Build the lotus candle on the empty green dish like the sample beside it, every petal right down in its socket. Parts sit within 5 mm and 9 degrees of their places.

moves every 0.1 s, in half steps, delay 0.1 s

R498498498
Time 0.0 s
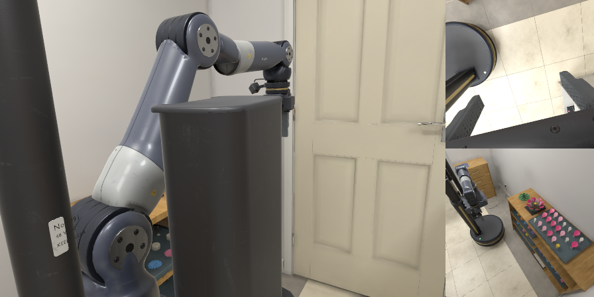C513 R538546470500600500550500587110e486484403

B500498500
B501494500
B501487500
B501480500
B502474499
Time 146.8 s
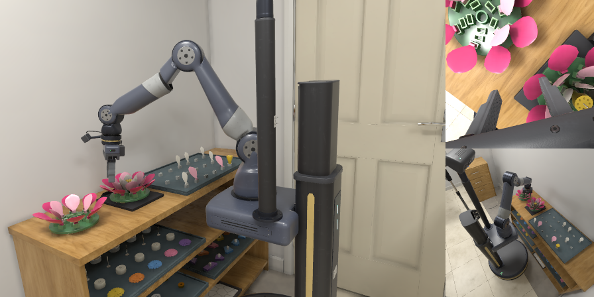C513 R398586519488599495460500592056e476482517

R592498597502540498500
R592500595501540496500
R592500597501540496500
R590498597501538496500
R592498597501540496500
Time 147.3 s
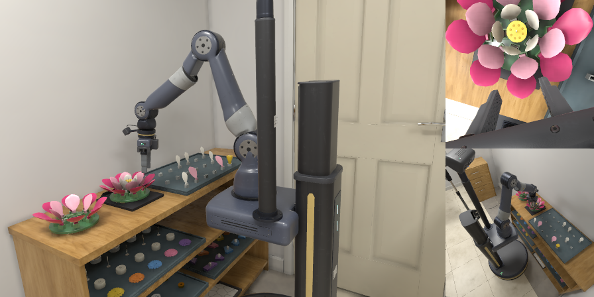C513 R424586546490599500498500600056e492475525

R592500597499540496500
R592502599499540496500
R592506597499540496500
R582514586501538496500
R568518574501534496500
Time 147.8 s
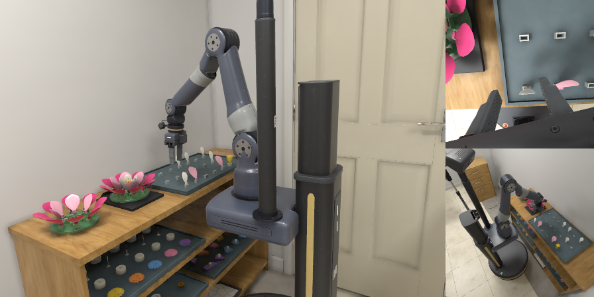C513 R452587574493600502538501592056e504472532

R551520557500526498500
R532516537500516498500
R517510518
R505502505502502500500
hold
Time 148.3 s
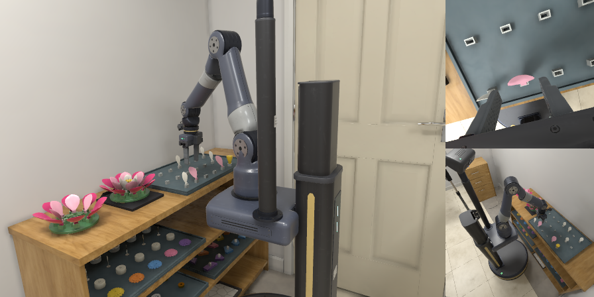C513 R462592584495600503554500584056e504474537

hold
hold
hold
R498500500
hold
hold
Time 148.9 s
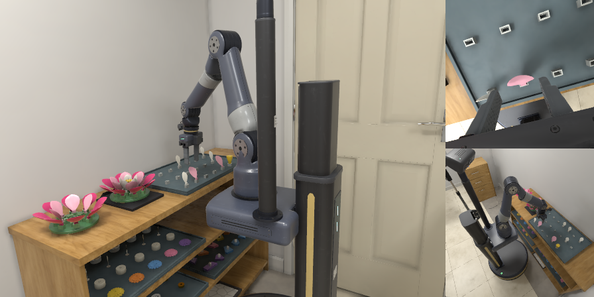C513 R462592585495600503554500584056e504474537

R500500500
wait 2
R502522500500498500500
R502544500498496498500
R502552500
R502544500
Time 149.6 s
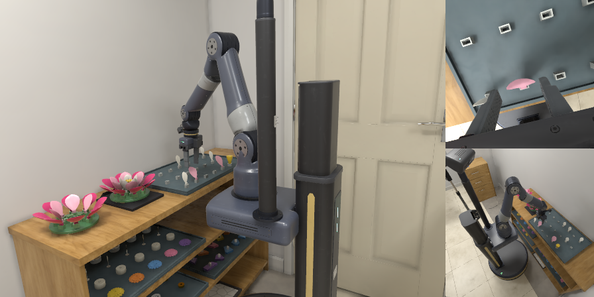C513 R462596585495600503552500585056e502475540

R502528498
R500514500500500500497
R500504500500500500496
hold
R502500500502500502497
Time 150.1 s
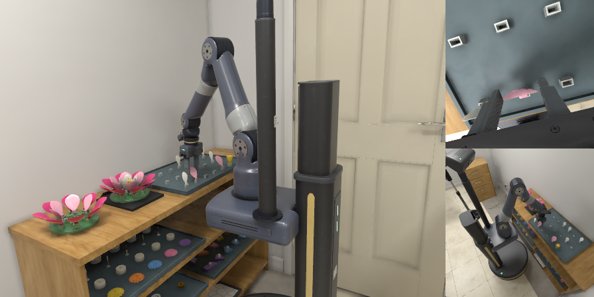C513 R462604585496600502552500585052e498478545

hold
R502498500500500500497
R500496500
R500486500
R502470500
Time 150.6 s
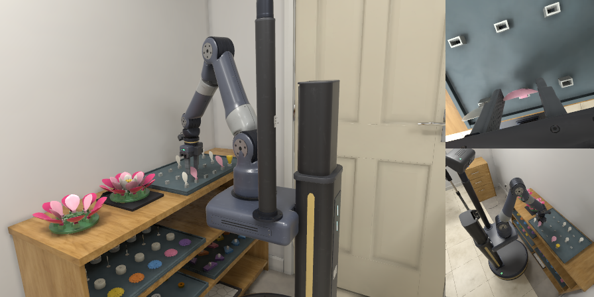C513 R462603585495600503552500585047e498478544

R502448500
R500428498
R492416489500498500500
R484410478500492500500
R470430462500478500500
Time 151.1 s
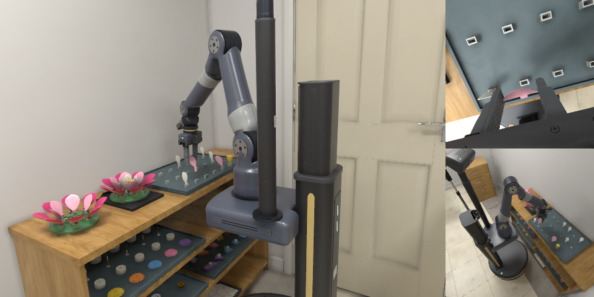C513 R461588584495600503552500586047e505473535

R455454444500462502500
R437476423500446502500
R427490408500436502500
R422498403499434504500
R422500403499432504500
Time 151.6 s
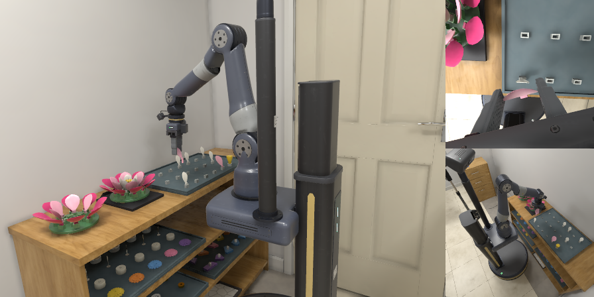C513 R447576567494600502515499599047e508470525

R422500403499432504500
R422500401498432502500
R422500403496432503500
R422502403497432505500
R422502401497432505500
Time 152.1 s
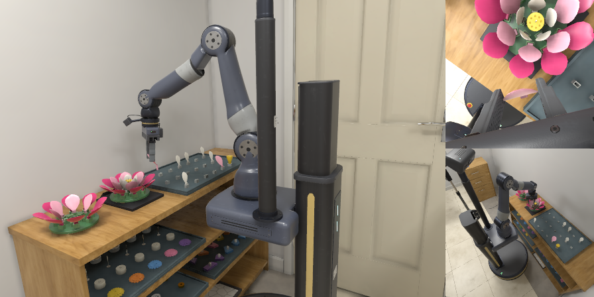C513 R425576540492600496453500588047e498472521

R422500401496432503500
R422500401496432503500
R422500403496432503500
R424500403496432503500
R426502404496432503500
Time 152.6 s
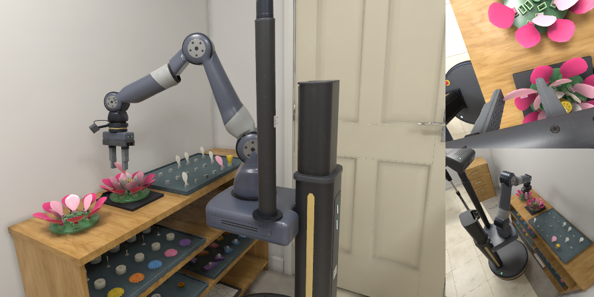C513 R403576513495599489409500542047e481479516

R426504404496434501500
R427508406496434501500
R434516415496438501500
R446524429496444501500
R459524448496456501500
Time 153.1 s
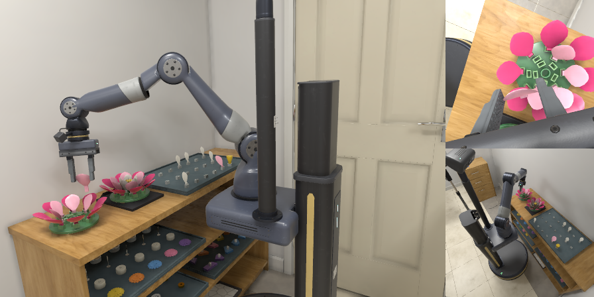C513 R383578488504599486402501481047e461494506

R475520468498472500500
R489510483498486502500
hold
hold
hold
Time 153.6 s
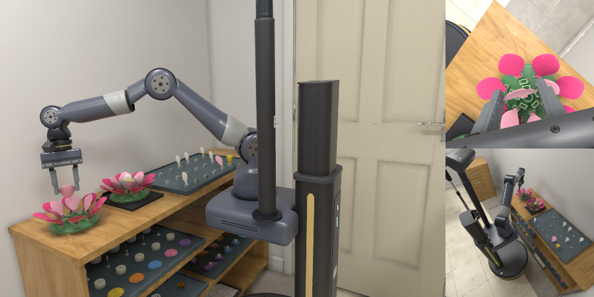C513 R376583479507599486409500458047e453503502

hold
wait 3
R504496501
hold
R502498502
hold
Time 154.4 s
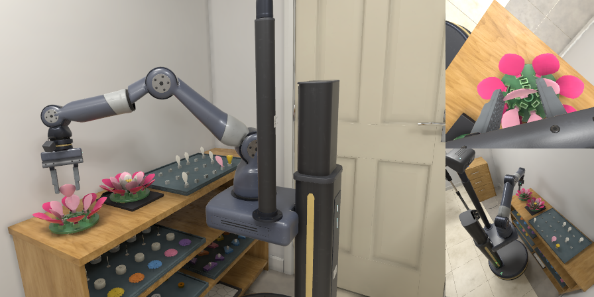C513 R376583479506599486409500458047e454503502

R502514502500498500500
R504540501500496498500
R506558499500496498500
R504562499
R502550502
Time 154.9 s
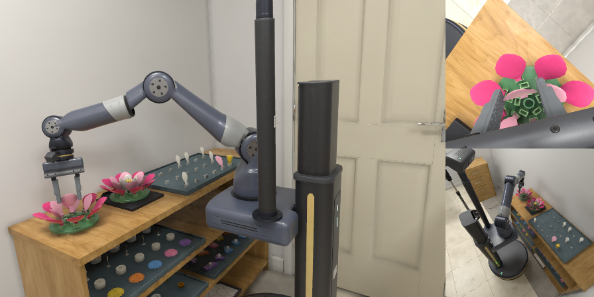C513 R377592479508599486410501456047e451506501

R502530502
R502516502
R502512500
R502514500
R502516500
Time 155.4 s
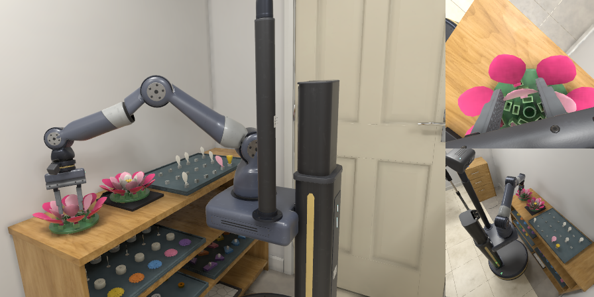C513 R377600479508599486410501456047e449509501

R502516502
R502516502
R503512504
hold
hold
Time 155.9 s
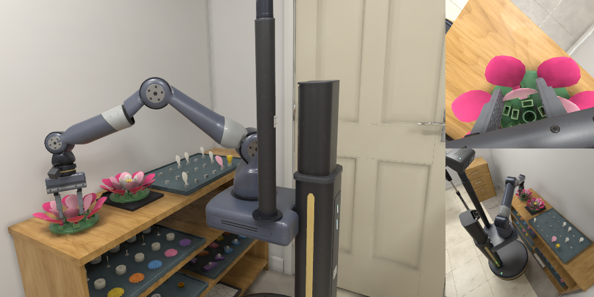C513 R377603479508599486410500456047e448510501

hold
R502500502
R502498500500500500504
hold
R502494500
R502476502
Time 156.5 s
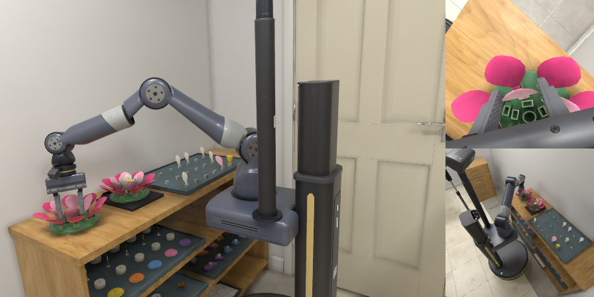C513 R377603479508599485410501456051e448511501

R502460502
R506458501502500502500
R512466500505500503500
R528480500513502506500
R543494501520504511500
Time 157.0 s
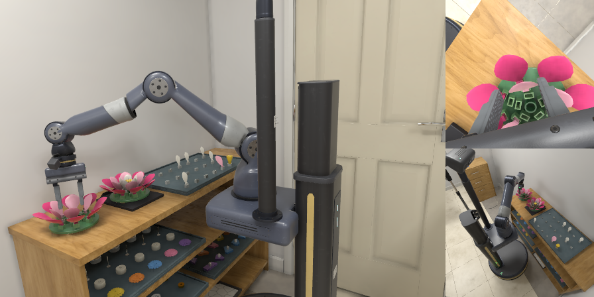C513 R379595479505599490410500457051e453504500

R538502500518504509500
R525506502511502506500
R511510502
R505510503502500500500
R501512504
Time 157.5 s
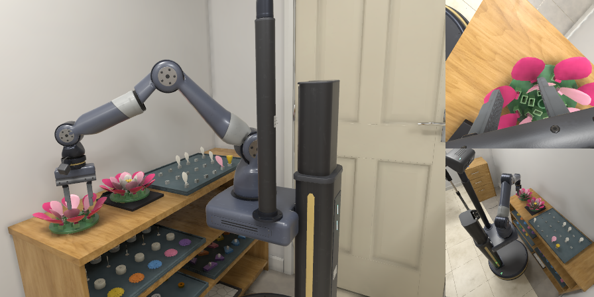C513 R385596479499600499409499458051e458498498

R501510504
hold
hold
R502488502
R502468502500500500500
R507456509500502500500
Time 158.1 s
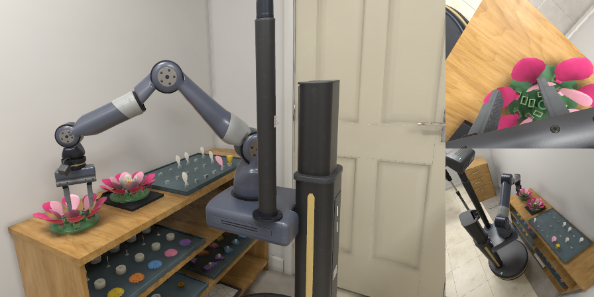C513 R385595479500600500409499458051e459497498

R518460524500506500504
R531472544500518500500
R546480564500530500500
R560488586500540500500
R571494602498548498500
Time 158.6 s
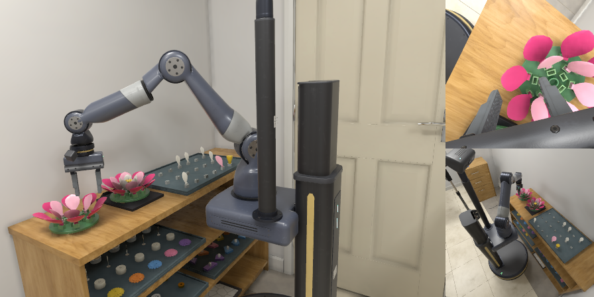C513 R391587488499600499405499470055e466490503

R576498608498552498500
R576498608500552500500
R576498608500554500500
R576498608500552500500
R576498608500552498500
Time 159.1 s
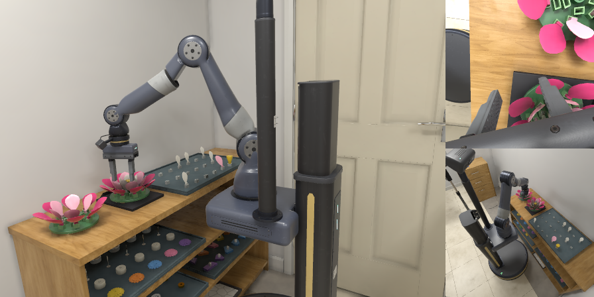C513 R411587516499600498402499518055e481479515

R576498608500552498500
R574500608500552500500
R574500610500552500500
R574498608500552500500
R574498608500552500500
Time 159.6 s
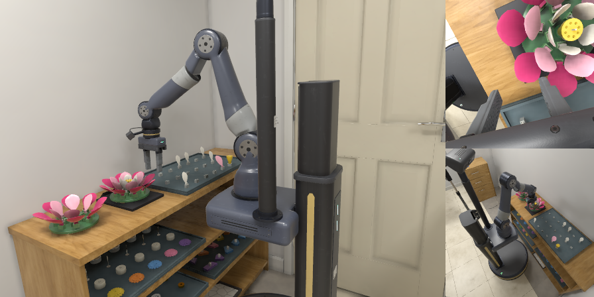C513 R431587545498600498422500562055e494474525

R574498610500552500500
R572500610500552500500
R572500608500552500500
R574500610502552500500
R574500612502552500500
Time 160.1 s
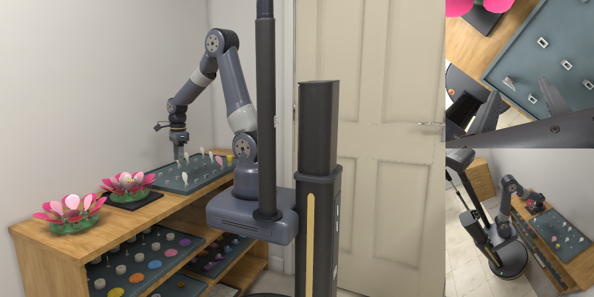C513 R452587574496600498461500592055e502473533

R572500608500550500500
R572498612500552500500
R572500610500552500500
R572502610502552500500
R574506610502552500500
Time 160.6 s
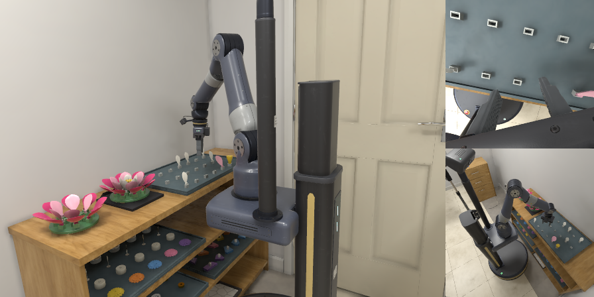C513 R472587604494600500509501600055e507476545

R566514599500548500500
R556520588500544500500
R541520564502534500500
R527516540502522500500
R513508518502510500500
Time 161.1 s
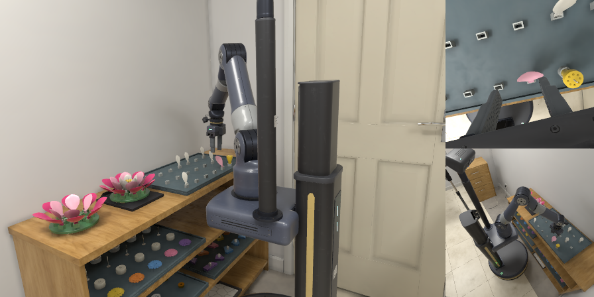C513 R489590628495600502550501587055e511483561

hold
R500498500
hold
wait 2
R500500498
R497500496
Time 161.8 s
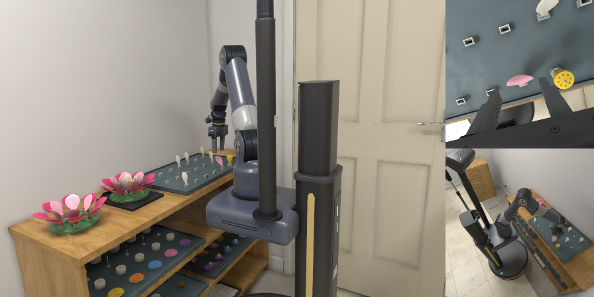C513 R490592631495600503554500584055e512484562

hold
R500500498
hold
hold
R500522500500500498500
R500544500500498498500
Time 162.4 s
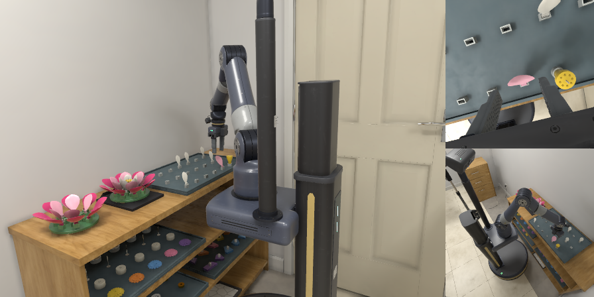C513 R490594630495600503554500584055e511484563

R500548500
R500542500
R502528498
R502514498500500500497
R500504500500500500496
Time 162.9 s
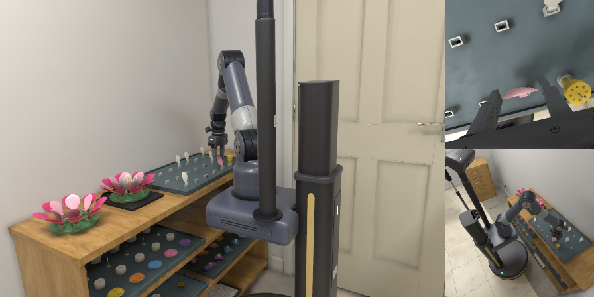C513 R490603630496600503553500585052e510488568

R500500500
R500498498500500500497
hold
R502500500500500500497
R502500500
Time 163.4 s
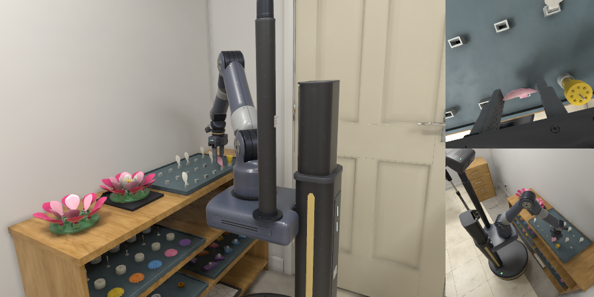C513 R490603630496600503553500585047e510488568

hold
R500498498
R500486498
R500470500
R502446500
R500428498
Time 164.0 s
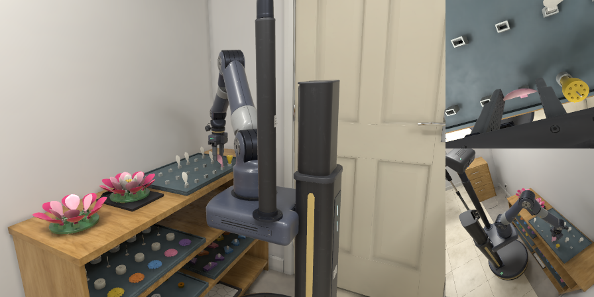C513 R490601630496600503553500585046e510487567

R494414489500496500500
R484412478500490500500
R469428458500476500500
R456454440500460502500
R441476420500442502500
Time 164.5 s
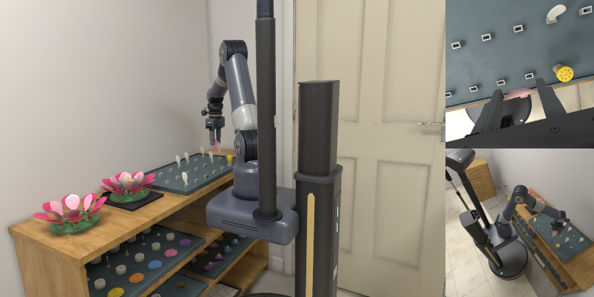C513 R486580626496600503545500589046e512479554

R430488406500430502500
R425496398500428502500
R425500398498426502500
R425500398498426502500
R425500398499426504500
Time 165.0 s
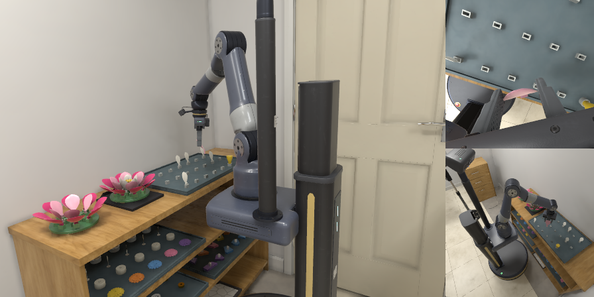C513 R468576601494600499484500599046e509473540

R428500400499428504500
R425498398496426503500
R428498400496428503500
R428500400496428503500
R428500400496428503500
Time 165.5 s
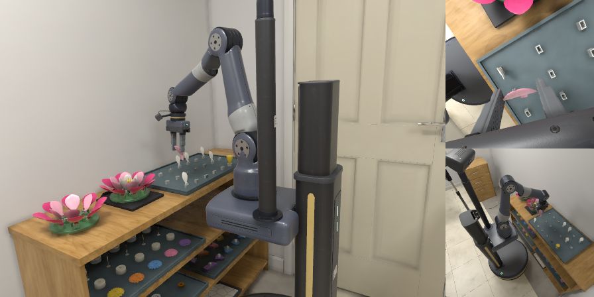C513 R447576574494600494424500565046e504472531

R426500400496426501500
R428500402498428500500
R428500402496428503500
R428500400496426501500
R430500402496428501500
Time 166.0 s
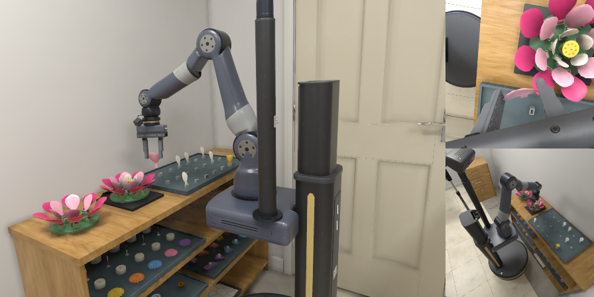C513 R427576546500599489400500502046e494474526

R428500402496428501500
R428498404496428501500
R428498402498428500500
R430500404498428500500
R430504404498428498500
